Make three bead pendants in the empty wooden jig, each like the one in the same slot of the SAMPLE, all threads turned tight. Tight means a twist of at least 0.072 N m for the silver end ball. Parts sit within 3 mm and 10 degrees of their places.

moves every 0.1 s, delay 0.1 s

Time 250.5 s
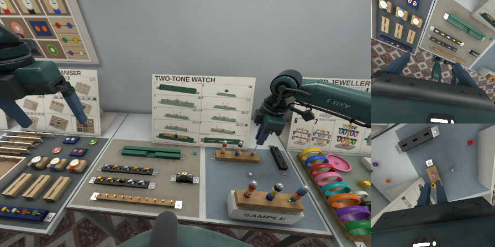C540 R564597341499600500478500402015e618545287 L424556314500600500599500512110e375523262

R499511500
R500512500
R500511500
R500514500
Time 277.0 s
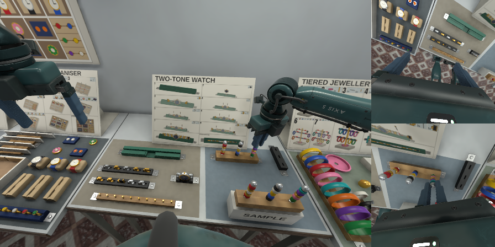C539 R565599344499600501599501512014e619544289 L425554318500600500599500512110e375521266

R500502499499555500500
R500502499500554500500
R500502500500554500500
R500502500500555500500e500499500
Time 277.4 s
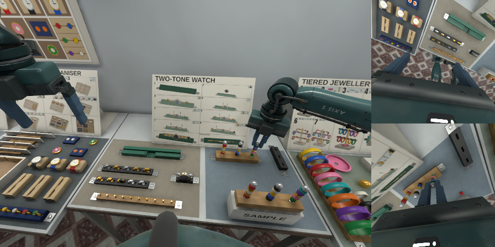C540 R564602341499600502577502437014e618548287 L424556314500600500599500512110e375524262

R500502500500555500500
R500502500500555500500
R500502500500555501500
R501502500500555501500
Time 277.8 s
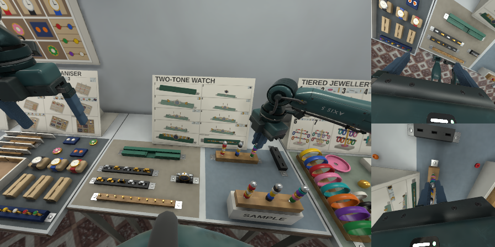C540 R565600343500600502506502400014e619546289 L425554317500600500599500512110e376521265

R501502500500551500500e500499500
R500502500499532500500
R500502500499512500500
hold
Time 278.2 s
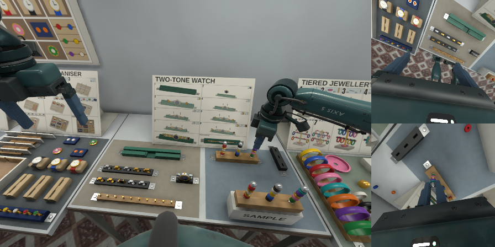C540 R565600343499600501450501414014e619546289 L425554317500600500599500512110e376521265

hold
R500502499500500500510
hold
hold
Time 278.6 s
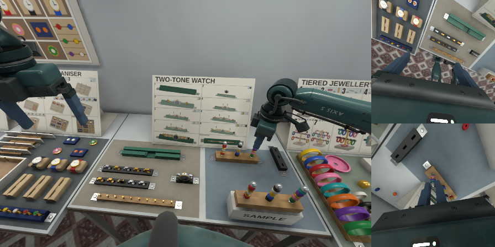C540 R565600343499600501449501414019e619546289 L425555317500600500599500512110e376521265

hold
R501499500500496500500
R501499500500478500500
R500500501500459500500
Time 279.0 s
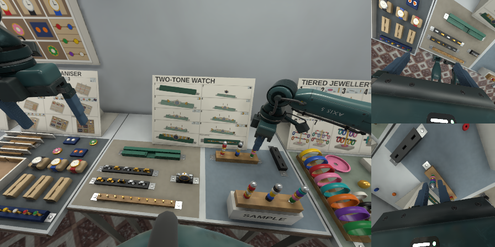C540 R566599341499600501454501411024e620544287 L426552316500600500599500511110e376519264

R499500500500450500500
R500500500500448500500
R500500500500447500500
R500500500500447500500e500495501
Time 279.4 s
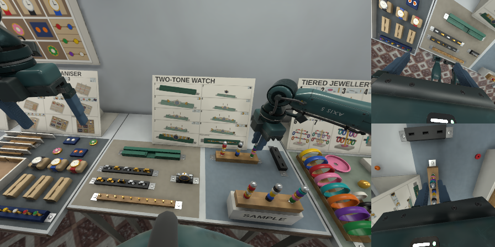C540 R566598341499600501527501404024e620544287 L426552316500600500599500511110e376519264

R500500500500448500500
R500500500500448500500
R500500500500448500500
R500500500500448500500
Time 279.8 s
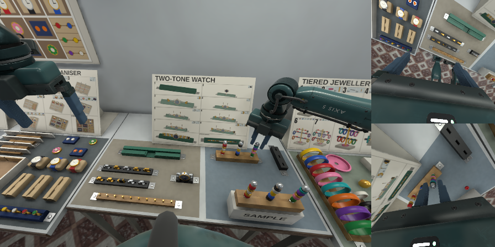C540 R564602341499600501588501452024e618547287 L424556314500600500599500512110e375523262

R500500500500448500500
R500501500500447500500
R500500500500447500500
R500500500500448500500e500498500
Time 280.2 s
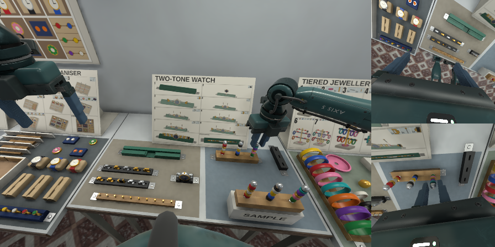C540 R564602341500600501596500529024e618547287 L424556314500600500599500512110e375523262

R500500500500448500500
R500500500500448500500
R500500500500448500500
R500500500500447500500
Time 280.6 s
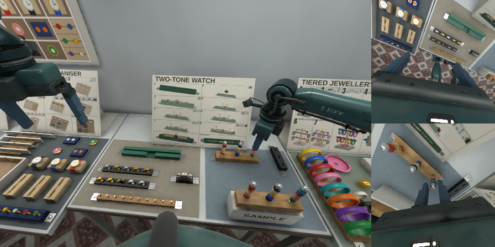C540 R566598341500600501548499588024e620543287 L426552316500600500599500511110e376519264

R500500500500447500500e500496501
R500500500500448500500
R500499500500448500500
R500500500500448500500
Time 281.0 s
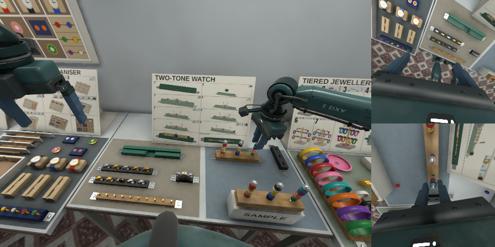C540 R564601341500600501471499596024e618545287 L424555314500600500599500512110e375523262

R500500500500448500500
R500500500500448500500
R500500500499447500500
R500501500499447500500e500498500
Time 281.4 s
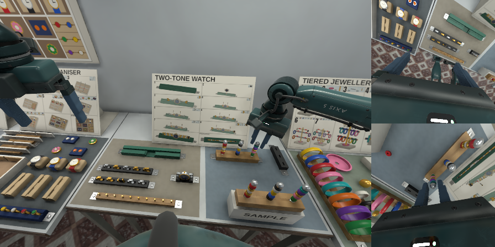C540 R564601341500600501412499547024e618546287 L424555314500600500599500512110e375523262

R500501500500448500500
R500500500501448500500
R500500500500448500500
R500500500500451500500
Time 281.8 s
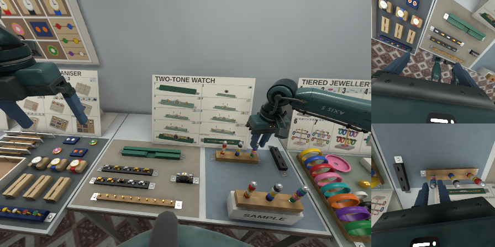C540 R564603341499600502405500470024e618547287 L424557314500600500599500512110e375524262

R500500500500469500500
hold
hold
R500500500500500500477
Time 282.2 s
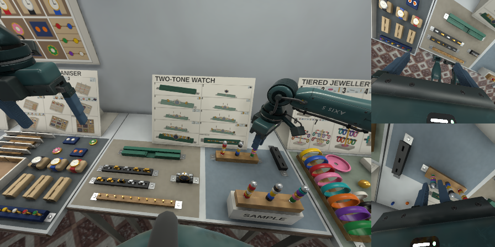C540 R564603341499600501422500437024e618547287 L424557314500600500599500512110e375524262

hold
hold
hold
R500500500500504500500
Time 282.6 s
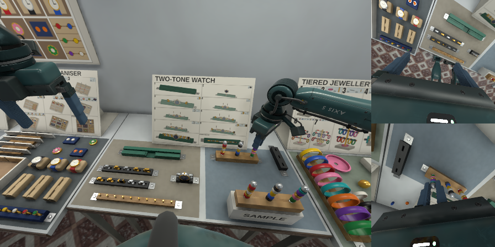C540 R564603341499600501422500437014e618547287 L424557314500600500599500512110e375524262

R500500500500522500500
R500500500500541500500e500496501
R500500500500551500500
R500500500500552500500
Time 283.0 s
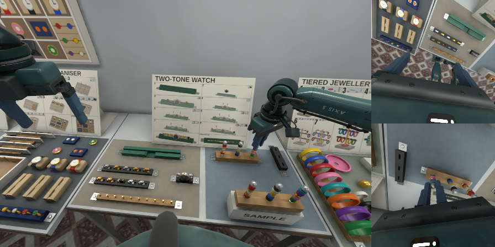C540 R564602341500600501403500474014e618546287 L424557314500600500599500512110e375524262

R500500500500552500500
R500500500500552500500
R500500500500552500500
R500500500500553500500
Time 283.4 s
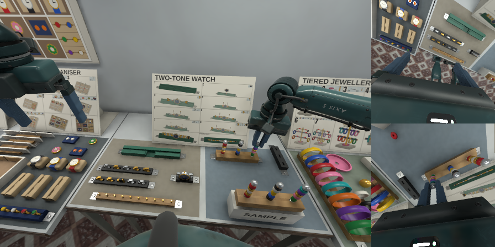C540 R564601341500600501414499550014e618545287 L424555314500600500599500512110e375523262

R500500500500553500500
R500500500500552500500e500498500
R500500500500552500500
R500500500500552500500
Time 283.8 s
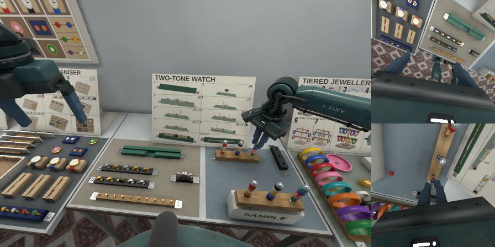C540 R564602341500600501475499597014e618545287 L424555314500600500599500512110e375523262

R500500500500552500500
R500500500500553500500
R500500500500553500500
R500500500500552500500e500499500
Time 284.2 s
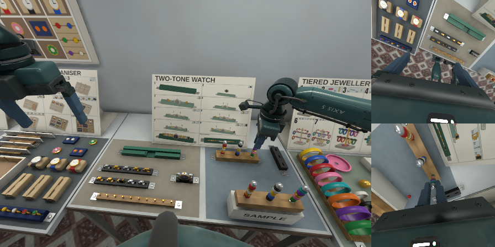C540 R564602341499600501552500586014e618547287 L424556314500600500599500512110e375523262

R500500500500552500500
R500500500500552500500
R500500500500552500500
R500500500500552500500
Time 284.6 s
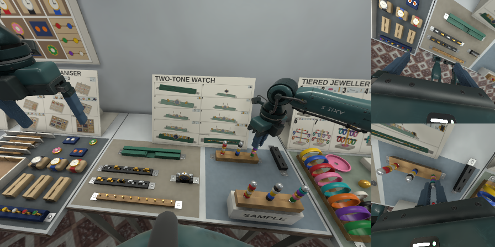C540 R564602341499600501597501524014e618547287 L424556314500600500599500512110e375524262

R500500500500553500500e500499500
R500500500500553500500
R500500500500552500500
R500500500500552500500
